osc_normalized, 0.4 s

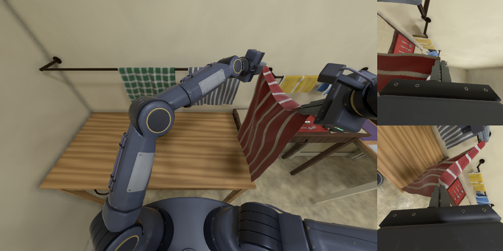R 314 -329 1363, 65 -8 -75, 66 -43 62, 2. L 607 -322 1358, 54 -82 -19, 11 -16 98, 2. Base. Head 0 49. Camera 50 -3 1598, 66 0 -75, 0 -100 0

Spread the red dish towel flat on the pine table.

[0.003, 0.191, -0.203, -0.005, 0.042, 0.041, 1.00, 0.000, 0.193, -0.199, 0.066, 0.036, -0.047, 1.00, 0.000, 0.000, 0.000, 0.000, 0.000]
